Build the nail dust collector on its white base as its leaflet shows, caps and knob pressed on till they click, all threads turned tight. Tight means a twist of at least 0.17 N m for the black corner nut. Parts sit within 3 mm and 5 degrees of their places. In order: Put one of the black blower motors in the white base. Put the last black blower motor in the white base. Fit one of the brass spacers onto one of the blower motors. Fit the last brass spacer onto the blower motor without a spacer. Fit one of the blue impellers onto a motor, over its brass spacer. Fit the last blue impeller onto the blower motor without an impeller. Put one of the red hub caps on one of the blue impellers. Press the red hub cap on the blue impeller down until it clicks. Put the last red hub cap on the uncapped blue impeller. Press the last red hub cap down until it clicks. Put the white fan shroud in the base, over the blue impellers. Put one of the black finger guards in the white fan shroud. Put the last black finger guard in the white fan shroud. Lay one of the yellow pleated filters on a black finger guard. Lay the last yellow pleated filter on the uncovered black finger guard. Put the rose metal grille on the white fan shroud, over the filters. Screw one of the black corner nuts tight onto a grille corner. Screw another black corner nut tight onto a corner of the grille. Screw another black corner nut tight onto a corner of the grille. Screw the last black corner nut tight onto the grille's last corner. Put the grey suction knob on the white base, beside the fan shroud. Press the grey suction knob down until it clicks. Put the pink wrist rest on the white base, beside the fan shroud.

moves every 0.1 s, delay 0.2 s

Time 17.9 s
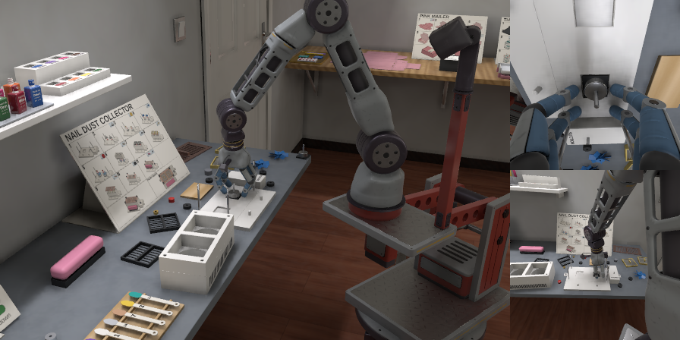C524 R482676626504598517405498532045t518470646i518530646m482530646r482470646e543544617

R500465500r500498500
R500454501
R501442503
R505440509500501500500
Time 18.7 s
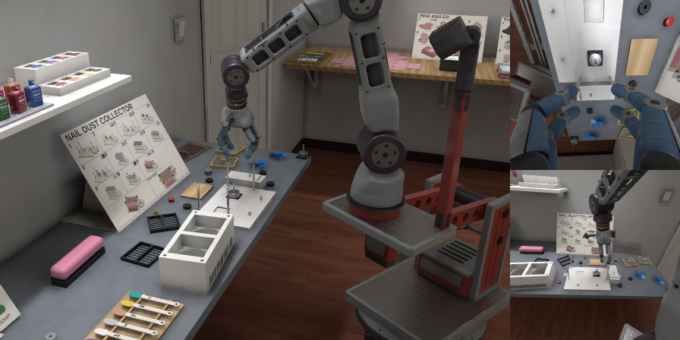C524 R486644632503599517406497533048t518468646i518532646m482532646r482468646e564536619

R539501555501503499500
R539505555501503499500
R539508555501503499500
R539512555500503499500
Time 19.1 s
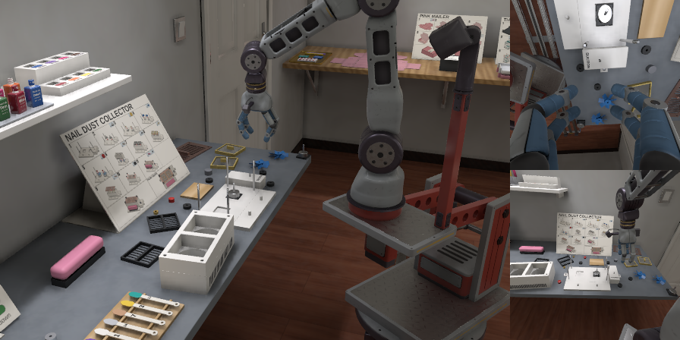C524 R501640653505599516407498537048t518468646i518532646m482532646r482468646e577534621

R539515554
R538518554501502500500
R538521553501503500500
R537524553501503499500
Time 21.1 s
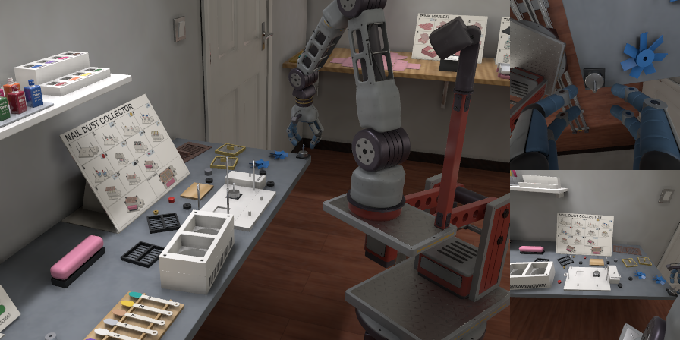C524 R542671711508599515411500546048t518468646i518532646m482532646r482468646e571539646

R500514500
R500511500
R500507500
hold
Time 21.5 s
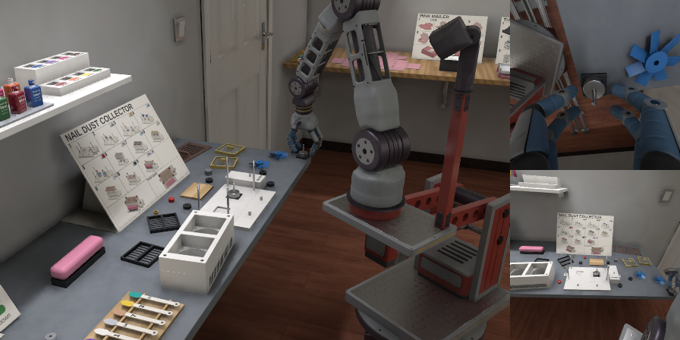C524 R542677711508599515411500546048t518468646i518532646m482532646r482468646e568541651

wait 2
Rt500503500i500497500m500497500r500503500
Rt500507500i500493500m500493500r500507500
Rt500510500i500490500m500490500r500510500
Rt500504500i500496500m500497500r500503500
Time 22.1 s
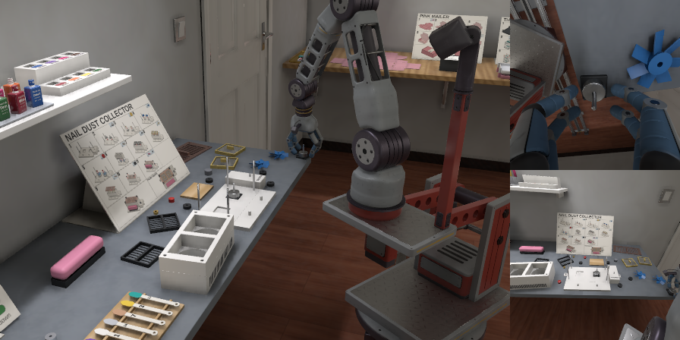C524 R542678711508598515411500546045t518469646i518531646m482530646r482470646e567541653

Rt500504499i500494499m500494499r500506499
Rt500504499i500493498m500493498r500507498
Rt500506499i500491498m500492498r500508498
Rt500506499i500491498m500493499r500507499
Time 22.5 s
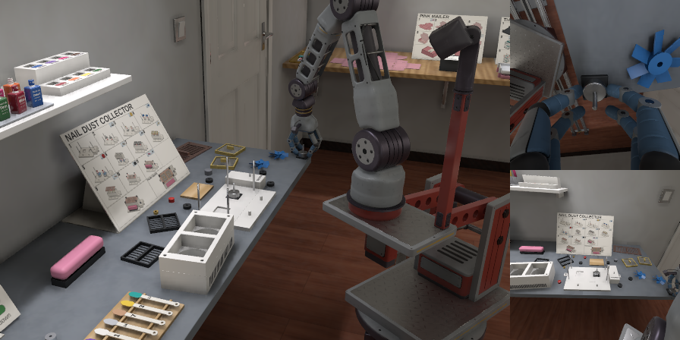C524 R542678711508598515411500546032t518476646i518524646m482522646r482478646e567541653

Rt500508498i500489497m500494499r500506499
Rt500509497i500487496m500494498r500506498
Rt500510497i500486496m500494498r500506498
R500499500t500511497i500484496m500494498r500506498
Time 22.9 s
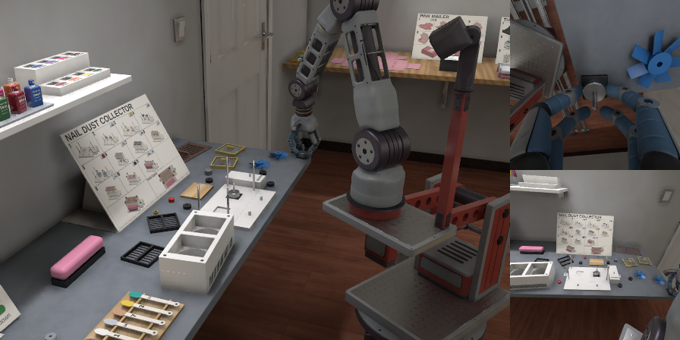C524 R542678711508599515411500546029t518478646i518523646m482514644r482486644e567541653

R499492499t500512496i500483495m500495498r500505498
R497482496t500513496i500481494m500495498r500505498
R491471486500499500500
R484465474i500482494m500498500r500502500
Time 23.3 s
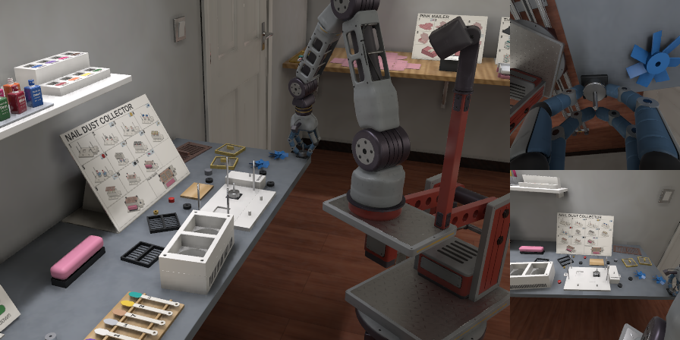C524 R542676711508598515411500546028t518478646i518522647m482507642r482493642e568541652

R476462461500499500500t500512496i500483494m500499500r500500501
R471463455500499500500t500511497i500485495m500501501r500499501
R469463451500498500500t500510497i500486496m500502501r500498501
R469465450499498500500t500509497i500488496m500503501r500497501
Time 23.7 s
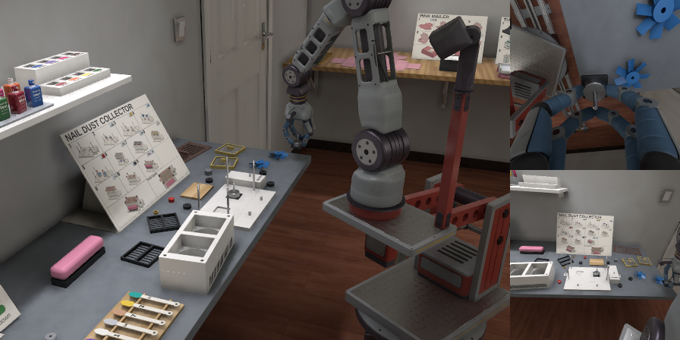C524 R535662699508598516411499545028t518478646i518522647m482507642r482493642e573537638

R468466448499498500500t500508498i500489497m500504501r500496501
R467469448499498500500t500507498i500491497m500505501r500495501
R466473446499498500500t500506498m500504501
R465478445499498500500t500508497i500489497m500501500r500499500
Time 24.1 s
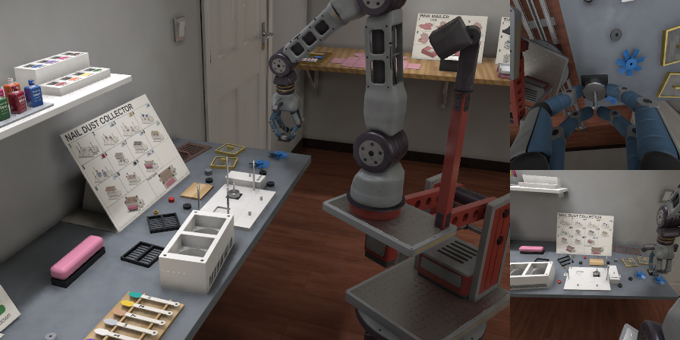C524 R522648679507598517410500543029t518478647i518522647m482510643r482489643e580534624

R464485443499498500500t500511497i500485496m500496499r500505499
R463492442499498500500t500513496i500482494m500492497r500508497
R463500441499498500500i500481493
R463507441499498501500t500511496i500483494m500498499r500502499
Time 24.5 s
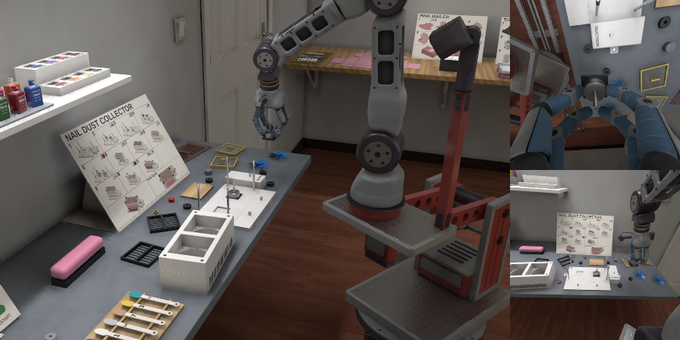C524 R509640657507598517408500540028t518478647i518522647m482511643r482490643e583534620

R464515442499498501500t500508497i500487496m500503501r500497501
R464520444t500506498i500490497m500506502r500494502
R464524445499498500500i500491498m500506503r500494503
R465527445t500507498i500490497m500503502r500497502
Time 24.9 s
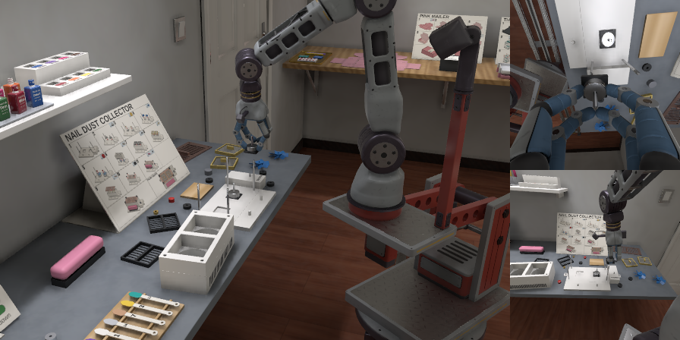C524 R494644634506598517407499537028t518478647i518522647m482509642r482491642e574535620

R466531446499498501500t500510497i500486496m500497499r500503499
R468534450499498501500
R475540460t500509497i500487496m500498499r500502499
R482544472t500508497i500488496m500501500r500499500
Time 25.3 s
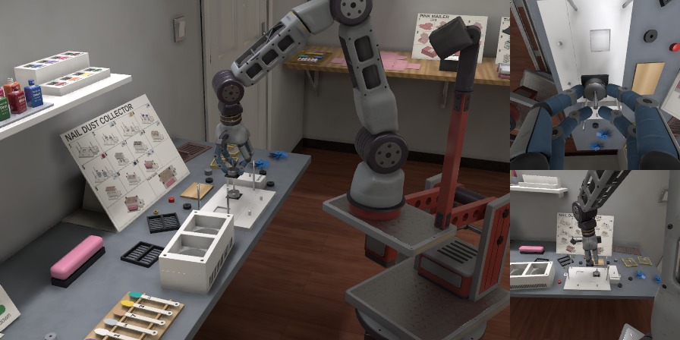C524 R481654613506598517406499535028t518478647i518522647m482511644r482489644e556539614

R491539485t500507498i500489497m500503501r500497501
R496529494i500490497
R499515499i500488496m500501500r500499500
R500506500t500509497i500487496m500498499r500502499
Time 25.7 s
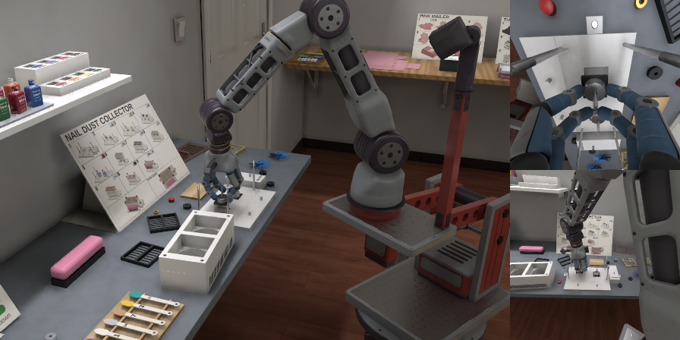C524 R474670603506598517406499535029t518478647i518523647m482511644r482489644e541545608

hold
Ri500486496
Rt500510497
R499501500500499500500m500499500r500501500
R498502500
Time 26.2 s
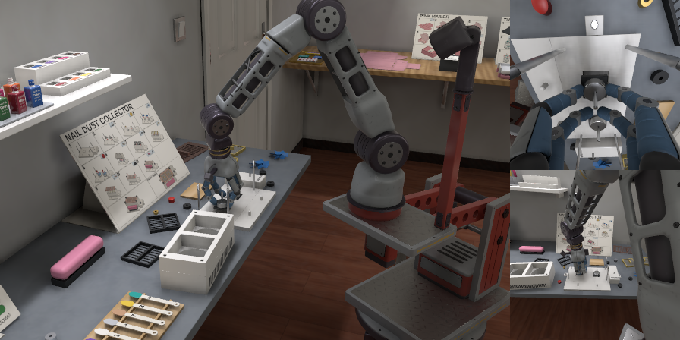C524 R474672603505598516406499534028t518478647i518522647m482510643r482490643e538547607

R497503500500499501500
R498502500t500508497i500488496m500501500r500499500
R499502500t500507498i500489497m500502501r500498501
R500503500i500490497m500503501r500497501
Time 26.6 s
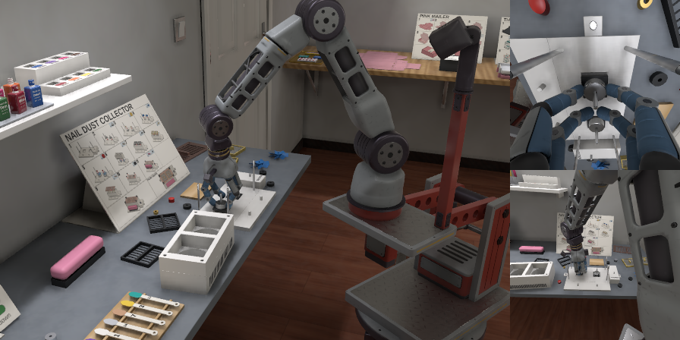C524 R473673603504599517406499533028t518478647i518522647m482510643r482490643e538547607

R500504500i500489497m500502501r500498501
R500504500
R500503500
R500503500
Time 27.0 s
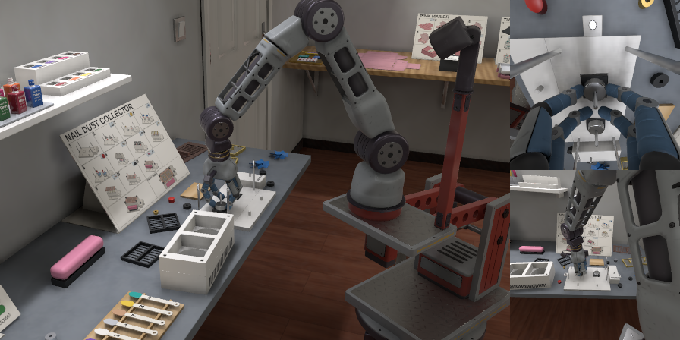C524 R473675603504599517406498533029t518478647i518522647m482512644r482488644e537547607

R500504500
R500504500
R500503500
R500500500
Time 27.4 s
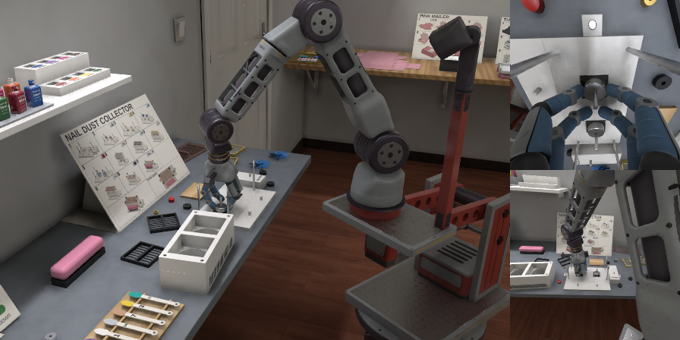C524 R473676603504599517406498533029t518478647i518522647m482512644r482488644e536548607

hold
hold
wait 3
Rt500504499i500494498
Rt500499500i500499500
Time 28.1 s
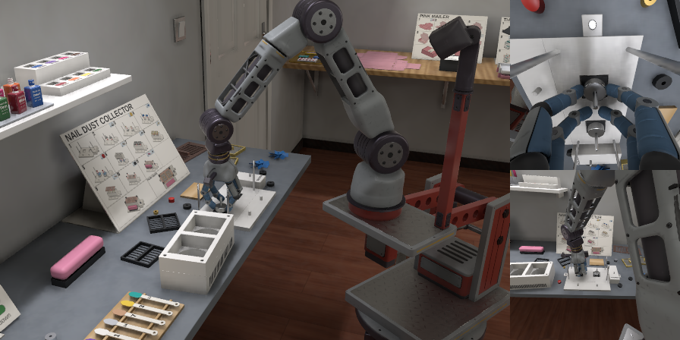C524 R473676603504599516406498533029t518478647i518523647m482512644r482488644e536548607

Ri500501500m500501500r500499500
Rt500499500
Rt500499500i500501500m500502500r500498500
Ri500501500m500502500r500498500
Rt500495500i500505500m500506501r500494501
Rt500491500i500509500m500513502r500487502
Rt500490500i500507500m500513502r500487502
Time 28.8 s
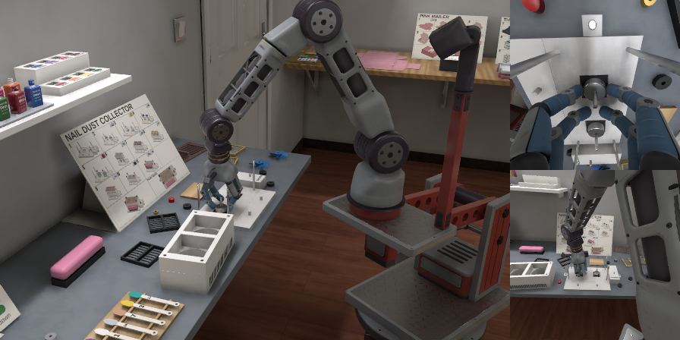C524 R473676603504599516406498533032t518476647i518524647m482514644r482486644e536548607

Rt500493499i500504499m500510501r500490501
Rt500499500
Rt500503500i500499500m500503501
Rt500504500i500498500r500498500
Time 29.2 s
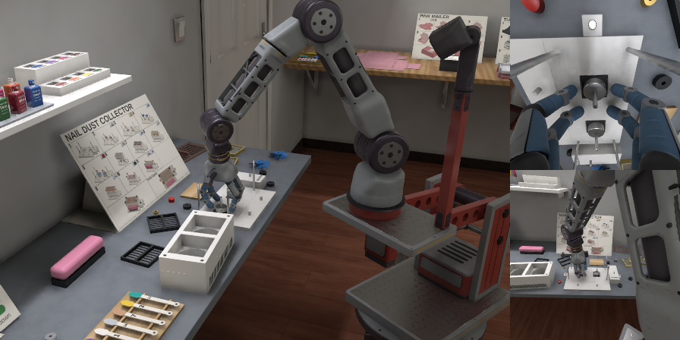C524 R473676603504599517406498533050t518466647i518532647m482527646r482473646e536548607

Rt500503500
hold
hold
hold
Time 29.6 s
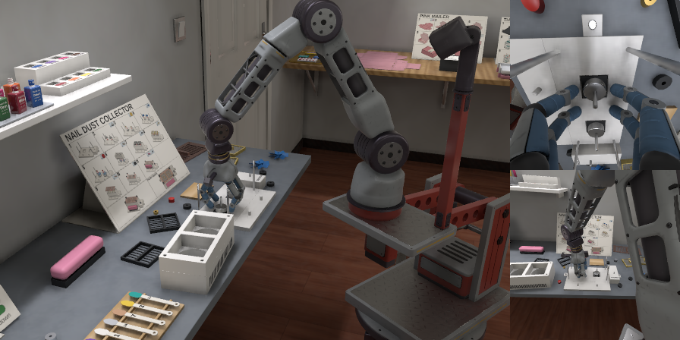C524 R473676603504599517406498533045t518470647i518530647m482530647r482470646e536548607

R500494500
R500487500
R500478500
R500474500
R500475500
